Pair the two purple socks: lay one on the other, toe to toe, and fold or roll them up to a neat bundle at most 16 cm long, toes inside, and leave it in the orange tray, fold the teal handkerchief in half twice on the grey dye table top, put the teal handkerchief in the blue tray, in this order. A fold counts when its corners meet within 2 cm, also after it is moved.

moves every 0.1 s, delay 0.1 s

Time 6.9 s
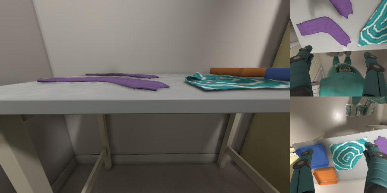C517 R580446280500600500401500511126t500425646i512574647m488574647e617413220 L490443316500600501599500489126t500575645i512426647m488426647e422413298 E506517

hold
R500498500 L500498500
R500493499e505498505 L500493499e502502507
R500486499e508494507 L500486499e503500510
R500481500e505487505 L500480500501500500500e504494508
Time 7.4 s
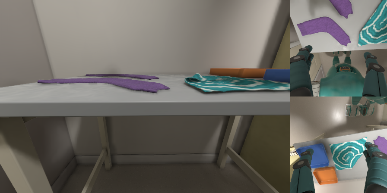C517 R581444276500600500401500510126t500425646i512574647m488574647e619413218 L491441312500600501599500489126t500575645i512426647m488426647e424413295 E506517

R500476499501500500500e501482502 L500475500e506490506
R500472499e499479500 L500472499e507487504
R500476500e498478500 L500476499e504484501
R500480500e498479499 L500479500e501482498
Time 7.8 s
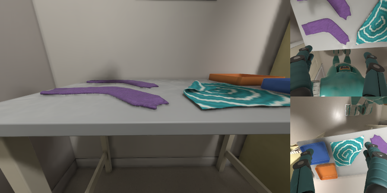C517 R580443277500600501401500511126t500425646i512574647m488574647e618416220 L490440313501600501599500489126t500575645i512426647m488426647e425419300 E506517

R500479500e498479499 L500480500e501480497
R500479499e498479498 L500479499e501479496
R500481499e499479498 L500480499e500480496
R499479500e498477497 L500480500e500479496
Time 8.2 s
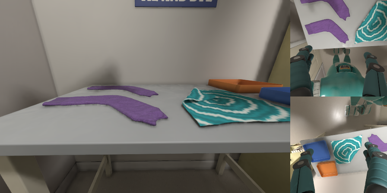C516 R577438277500600500401500511126t500425646i512574647m488574647e615410220 L487434313500600501599500489126t500575645i512426647m488426647e423414298 E506517

R500479500e498476497 L500480500e500479496
R500479500e497475496 L500478500501500500500e500479496
R500479500e497475496 L500478500e501479495
R500480500e497475495 L500481500500500500500e501480496
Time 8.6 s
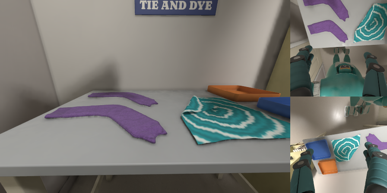C516 R580444275500600500401500512126t500425646i512574647m488574647e616415215 L491440311501600502599500488126t500575645i512426647m488426647e427420295 E506517

R500484501e497475495 L500485501499500500500e500483497
R500490502e498476496 L500491502e499485497
R500497503499500500500e500487500 L500498503499500500500e499493499
R500501502 L500502503
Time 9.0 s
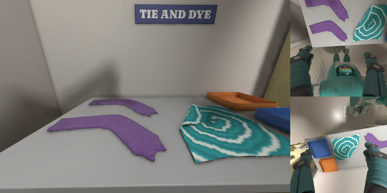C516 R582446274500600500401500511126t500425646i512574647m488574647e617413213 L492443310501600501599500489126t500575645i512426647m488426647e428421292 E506517

hold
R500498500
L500497498
R500499499
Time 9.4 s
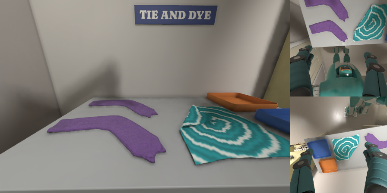C517 R579444272500600499401500511126t500425646i512574647m488574647e614410211 L489442308500600501599500489126t500575645i512426647m488426647e425419289 E506517

B503497502
B509491506
B516483510
B523477514
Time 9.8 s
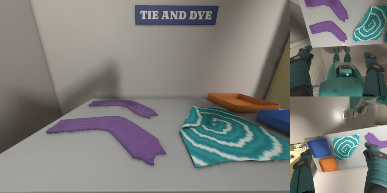C517 R583449276500600500401500510126t500425646i512574647m488574647e619415215 L493446312501600501599499490126t500575645i512426647m488426647e429424293 E506517

B528472517
B531469519
B531469519
B528472518
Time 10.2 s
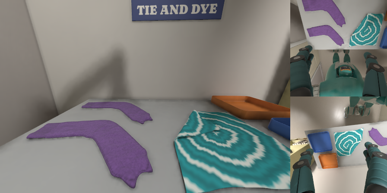C517 R579448274500600500401500512126t500425646i512574647m488574647e612414210 L490446311501600501599500488126t500575645i512426647m488426647e424423291 E506517

B524477515
B517483511
B510491506
hold
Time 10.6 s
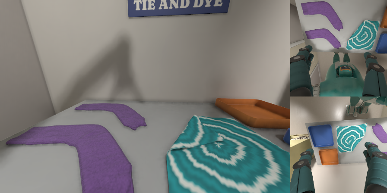C517 R579449275499600499401500511126t500425646i512574647m488574647e613414212 L489446310500600500599500489126t500575645i512426647m488426647e424423290 E506517

hold
hold
hold
hold
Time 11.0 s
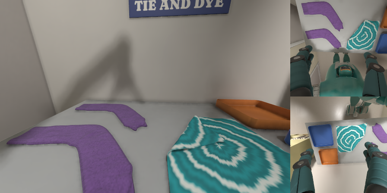C517 R578449274500600500401500511126t500425646i512574647m488574647e614414213 L488446310501600501599499489126t500575645i512426647m488426647e425423291 E506517

hold
hold
hold
hold
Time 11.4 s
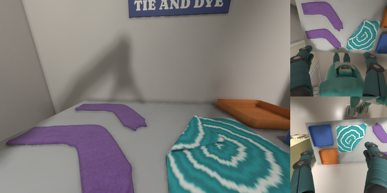C517 R578449274500600500401500511126t500425646i512574647m488574647e614414212 L488446310500600501599500489126t500575645i512426647m488426647e425423291 E506517

hold
Rt500507500i500493500m500493500 L495506505t500492500i500508500m500508500e493500498
Rt500512500i500488500m500488500 L488514510t500488500i500512500m500512500e484499495
Rt500511500i500489500m500489500 L478525518500499500500t500489500i500511500m500511500e475498491
Rt500509499i500490499m500490499 L470534525500498500500t500491500i500511500m500511500e470502491
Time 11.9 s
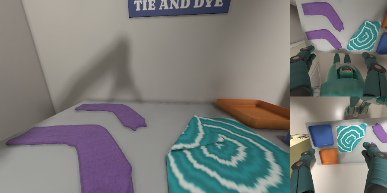C517 R578449274500600500401500511118t500432646i512566647m488566647e613414212 L486449312500600501599500489117t500568646i512434647m488434647e421423290 E506517

Rt500507500i500489500m500489500 L465541529t500493500i500511500m500511500e468514496
Rt500506500i500489500m500489500 L463542530500498500500t500494500i500511500m500511500
Rt500506500i500488500m500488500 L463543530t500494500i500511500m500511500
Rt500507500i500489500m500489500 L463543530500498500500t500494500i500511500m500511500
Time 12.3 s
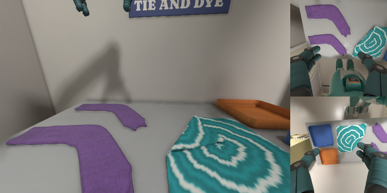C517 R578449274500600500401500511094t500442646i512553647m488553647e614414212 L472466324500600500600500492093t500557646i512447647m488447647e409428288 E506517

Rt500507500i500489500m500489500 L463543530500498500500t500493500i500511500m500511500
Rt500508500i500488500m500488500 L463543531500498500500t500492500i500511500m500511500
Rt500509500i500488500m500488500 L463542531501498500500t500491500i500512500m500512500
Rt500509500i500488500m500488500 L463543531501498500500t500491500i500512500m500512500e489517500
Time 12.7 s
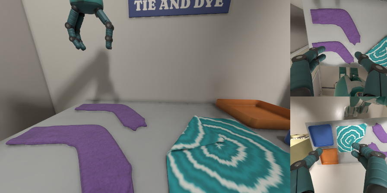C517 R578449274500600500401500511072t500451646i512539647m488539647e614414212 L456484338501600500600499495072t500549646i512460647m488460647e400438288 E506517

Rt500509500i500488500m500488500 L463542530500498500500t500491500i500512500m500512500e493518502
Rt500511500i500494500m500494500 L463542530t500490500i500506500m500506500e495525505
Rt500512500i500494500m500494500 L463543530501498501500t500489499i500505499m500505499e498526507
Rt500512500i500497500 L464542531501498501500t500488500e502522506
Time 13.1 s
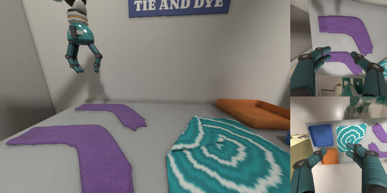C517 R578449274500600500401500511047t500462646i512526647m488526647e614414213 L439503351501600499600499497048t500538646i512473647m488473647e396448290 E506517

Rt500503499i500496499m500496499 L465541529t500497499i500505499m500505499
Rt500512496i500490497m500490497 L468538527500498500500t500489497i500511498m500511498
Rt500504499i500498499m500498499 L476528520t500497499i500501500m500501500
Rt500510498i500494499m500494499 L485518513t500488497i500505498m500505498
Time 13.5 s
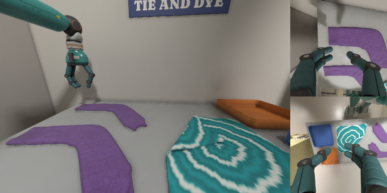C517 R578449274500600500401500511030t500473645i512521646m488520646e614414212 L424521364500600499600500500032t500528645i512479646m488479646e399458294 E506517

Rt500499502i500505502m500505502 L493507506t500501501i500495501m500495501
hold
Ri500505501m500505501 L500499500t500504502
hold
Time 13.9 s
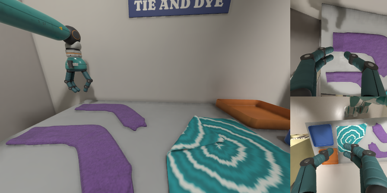C517 R578449274500600500401500511026t500478645i512521647m488521647e613414212 L420526367500600500600500501028t500523644i512478646m488478646e401462295 E506517

hold
R500501501
R501502502501501500500
R502503504502503501500
R503505506503504501500
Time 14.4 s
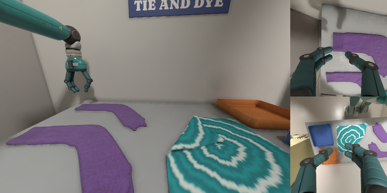C517 R578449274500600500401500511029t500476646i512523647m488523647e614414212 L420526368500600500600500501031t500525645i512477646m488477646e401462295 E506517

R503506509504506501500
R504508511505507502500
R505510513505508502500
R505512515506509502500e504504498
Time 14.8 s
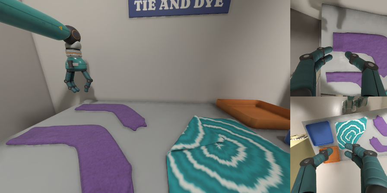C517 R580452278498600506402497520030t500476646i512523647m488523647e616416212 L420526368500600500600500501031t500525645i512477646m488477646e401461295 E506517

R505513517507510503500e505505497
R506513519509512504500e508509497
R507515521509512505500e509511498
R506516522510512506500e510511499
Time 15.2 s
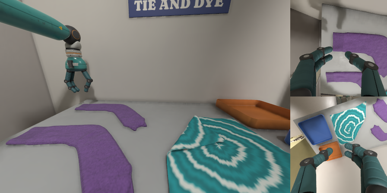C517 R582458287494598519407488536030t500476646i512523647m488523647e619420211 L420526367500600500600500501031t500525645i512477646m488477646e401462295 E506517

R505517523510513507500e511512499
R505518525511514508500e510513499
R503520525511513509500e511515500 L500502500
R500518525511512510500e511516501
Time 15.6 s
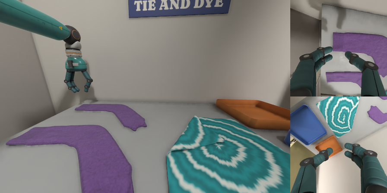C517 R584465296490594533417474549030t500476646i512523647m488523647e622424211 L420526367500600500600500501031t500525645i512477646m488477646e401462295 E506517

R498518525512512511500e511517501
R495520525512512513500e512519502
R490517524512510515500e512520503
R485517522511509517500e511520504
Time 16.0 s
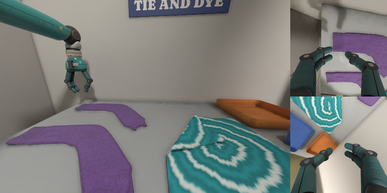C517 R583473308482584550433452557030t500476646i512523647m488523647e627431212 L420526368500600500600500501031t500525645i512477646m488477646e401461295 E506517

R480516520511507520500e511522505
R474514517511505522500e510522505
R468512512509503524500
R463512508508501525500
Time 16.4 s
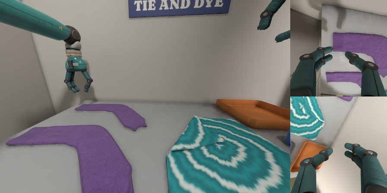C517 R574480316466567566457427553030t500476646i512523647m488523647e632440214 L420526368500600500600500501031t500525645i512477646m488477646e401462295 E506517

R468516504506500521500e507520509
R483528500503499513500e504515506
R496535497e503510502
R500543493499499501500e502509503
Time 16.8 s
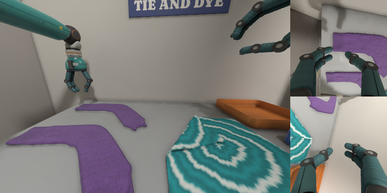C517 R561487319449549571481413546030t500476646i512523647m488523647e635449217 L420526368500600500600500501031t500525645i512477646m488477646e401462295 E506517

R498538492500497499500e502507504
R495520497509492495500e501506504
R492478511529484487500e500501503
R489440520548477478500e500497503
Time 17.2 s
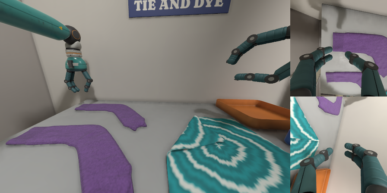C517 R560501316446546570477411540030t500476646i512523647m488523647e635452218 L420526368500600500600500501031t500525645i512477646m488477646e401461295 E506517

R485418517558473471500e498494503
R483416506561474467500e498494503
R483423495562475465500e498495503
R483434486562477464500e499495502
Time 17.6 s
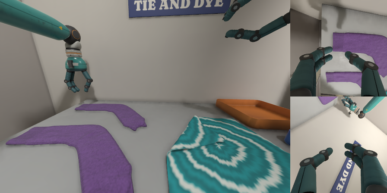C517 R553470322429512570444431455030t500476646i512523647m488523647e635450219 L420526368500600500600500501031t500525645i512477646m488477646e401462295 E506517

R484447479560478464500
R485460477557479465500
R486475480551479468500
R487485485547479470500e498506523
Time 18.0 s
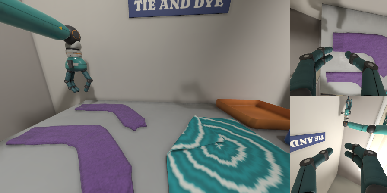C517 R546446313411502546456527414030t500476646i512523647m488523647e634449221 L420526368500600500600500501031t500525645i512477646m488477646e401462295 E506517

R489495491542480472500
R491501496540481472500
R495506502537482472500
R497508509533484473500
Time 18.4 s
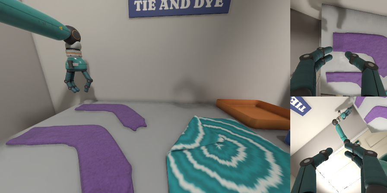C517 R541443308405520524505585448030t500476646i512523647m488523647e633452232 L420526368500600500600500501031t500525645i512477646m488477646e401462295 E506517

R490510514523486479500
R476513515506489490500
R465516514490493498500e478515546
R461519512483495501500e475519545
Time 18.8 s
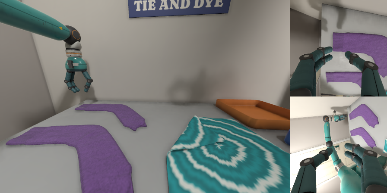C517 R536448313410541513538591482030t500476646i512523647m488523647e627455249 L420526368500600500600500501031t500525645i512477646m488477646e401462295 E506517

R460521509481496500500e474516539
R460521505481496499500e472514536
R459522503482497497500e470514534
R459528504483498494500e468513531
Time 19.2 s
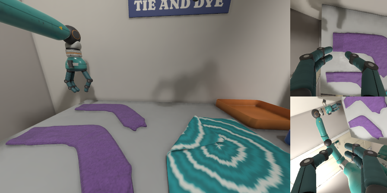C517 R518456316410542495541583462030t500476646i512523647m488523647e615462267 L420526368500600500600500501031t500525645i512477646m488477646e401462295 E506517

R461537506484500488500e466508528
R466552509485503481500e465504526
R470559510487505476500e464502523
R474558509490506475500e463499521
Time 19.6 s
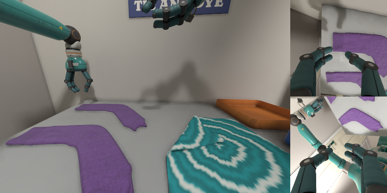C517 R502474319418555482554562443030t500476646i512523647m488523647e601466280 L420526368500600500600500501031t500525645i512477646m488477646e401462295 E506517

R479553507493507475500e465497517
R484551506495508475500e466498515
R487545506497508476500e466497512
R490540505499508477500e467497510
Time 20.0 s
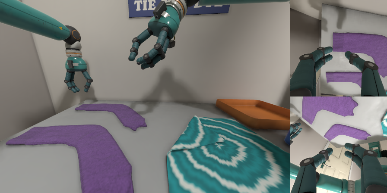C517 R493498322442580481566531431030t500476646i512523647m488523647e585466288 L420526368500600500600500501031t500525645i512477646m488477646e401462295 E506517

R493534505501508479500e470496508
R496531505502507481500e473497506
R498525506503507483500e475497505
R499521506504506484500e476497504
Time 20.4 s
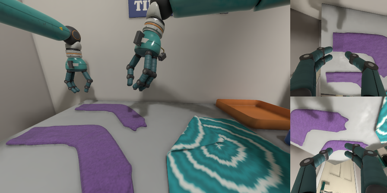C517 R490515324469594486564510424030t500476646i512523647m488523647e571465292 L420526368500600500600500501031t500525645i512477646m488477646e401462295 E506517

R499519505504506486500
R500514505505505488500
R500511504505504490500
R501508503504504492500
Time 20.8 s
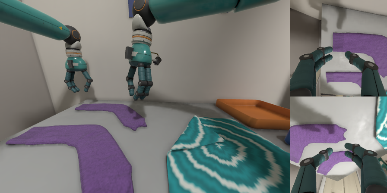C517 R491523327489599494558502419030t500476646i512523647m488523647e562463293 L420526368500600500600500501031t500525645i512477646m488477646e401461295 E506517

R500506503503503493500
R500504503502502495500
R500503501502501497500
hold
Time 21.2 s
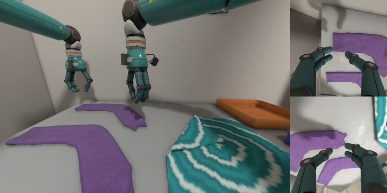C517 R491526328499600499555500416030t500476646i512523647m488523647e557462293 L420526368500600500600500501031t500525645i512477646m488477646e401461295 E506517

hold
hold
R500504501 L500504500
R500509501 L500509500
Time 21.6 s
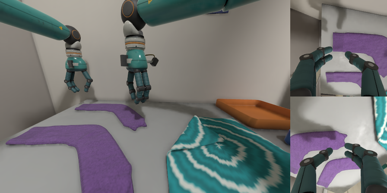C517 R491526328500600500554500416030t500476646i512523647m488523647e557462293 L420526368500600500600500501031t500525645i512477646m488477646e401461295 E506517

R499517501 L500517501
R498525501 L500525502501499500500
R498529501500499500500 L500529501
R498530501 L500529501
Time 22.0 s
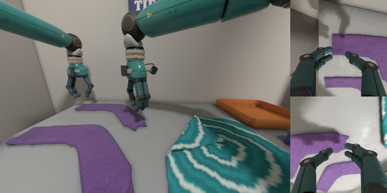C517 R491535329500600500554500416030t500476646i512523647m488523647e556466293 L420535368500600500600500502031t500525645i512477646m488477646e402465296 E506517

R499525501 L500525502500500501500
R500519501500500501500 L500519501
R500511501 L501511500
R500507500 L500506499
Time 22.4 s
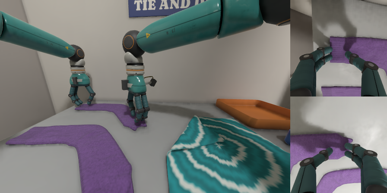C517 R490544329500600500555500416030t500476646i512523647m488523647e555472293 L420544369499600500600501502031t500525645i512477646m488477646e404471297 E506517

R500504500 L500504500
R500503500 L500503500
R500502500 L500502500
hold
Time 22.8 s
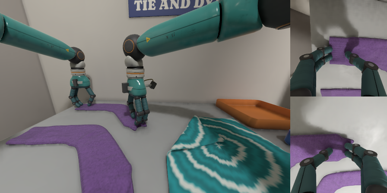C517 R490546329499600500555500417030t500476646i512523647m488523647e555474293 L420546368499600500600501502031t500525645i512477646m488477646e404472297 E506517

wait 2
R500501500 L500501501
R500502500 L500502500
R500503500 L501503500
R500503500
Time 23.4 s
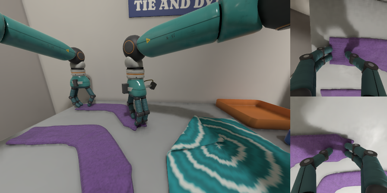C517 R490547329499600500555500417030t500476646i512523647m488523647e555474293 L420546369499600500600501502031t500525645i512477646m488477646e404472297 E506517

L500503500
R500501501 Lt500501500
Li500499501m500499501
hold
Lt500501501
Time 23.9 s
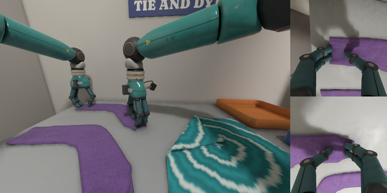C517 R490548329499600500555500417030t500476646i512523647m488523647e555475293 L420546369499600501600501502031t500525645i512476647m488476647e404472297 E506517

R500501500
R500502500
R500503500
R500504500 L500503500
Lt500502500
Rt500499500
Li500499500m500499500
Rm500501501
Rt500501500 Lt500501500i500501500m500501500
Rt500505500i500496501m500496501 Lt500496500i500505500m500505500
hold
Rt500505500i500495500m500495500 L500503500t500496500i500505500m500505500
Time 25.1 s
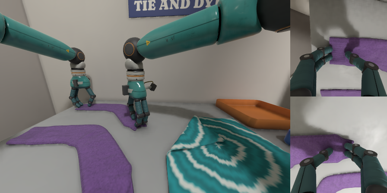C517 R490548329499600500555500417028t500477646i512522646m488522647e554475293 L420546369499600501600501502030t500525645i512478647m488478647e404472297 E506517

R499503501t500505500i500495500m500495500 Lt500495500i500505500m500505500
Rt500505500i500495500m500495500 Li500505500m500505500
Rt500505500i500496500m500495500 Lt500496500i500504500m500504500
Rt500505500i500496500m500495500 Lt500496500i500504500m500504500
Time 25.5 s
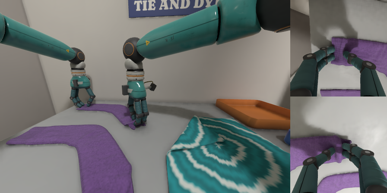C517 R490548329499600500555500417015t500483646i512516646m488516646e554475293 L420546369499600501600500502018t500519645i512484646m488484646e404472297 E506517

Rt500505500i500496500m500496500 L500504500t500496500i500504500m500504500
Rt500505500i500496501m500496501 Lt500496500i500504500m500504500
R501504500t500506499i500496500m500496500 L499503500t500496500i500504500m500504500
Rt500506499i500496500m500495500 Lt500496500i500504500m500504500
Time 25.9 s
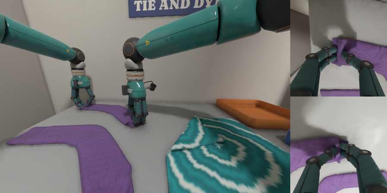C517 R490548329499600500555501417005t500488646i512511646m488510646e554475293 L420546369500600501600500502010t500515645i512489646m488489646e404472297 E506517

Rt500506500i500495500m500495500 L499504500t500495500i500504500m500504500
R500503501 Lt500495500i500504500m500504500
Rt500500499i500495500m500495500 Lt500495500i500504500m500504500
Ri500494500m500494500 L499504500t500501500i500504500m500504500
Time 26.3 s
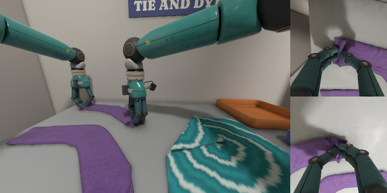C517 R490548329499600500555501417000t500492647i512508647m488507647e554475293 L420546369500600501600500502002t500512646i512493646m488493646e404472297 E506517

Ri500494499m500498499 Li500505500m500505500
Rt500506498i500497499m500497499 Li500505500m500505500
Rt500513495i500494496m500493496 Lt500499500i500501500m500501500
R500503500t500519491i500490494m500488494 L500503500t500491497i500504498m500504498
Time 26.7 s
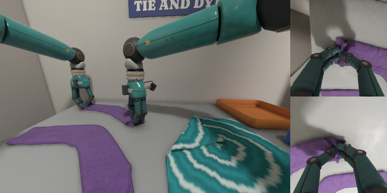C517 R490548330499600500555501417000t500489646i512504647m488505647e554475293 L420546369500600501600500502000t500513646i512496647m488497647e404472297 E506517

Rt500519491i500488494m500487494 Lt500485494i500509495m500508495
Lt500482492i500512494m500511494
R501503500
hold
hold
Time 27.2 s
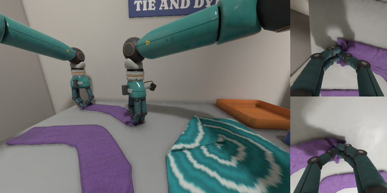C517 R490548329499600500555501417000t500491646i512504646m488504646e554475293 L420546369500600501600500502000t500510645i512497646m488498646e404472297 E506517

hold
R500497498 L499497497
R500489495 L499490494
R499475491 L498478490
R498466486i500488494 L498469484
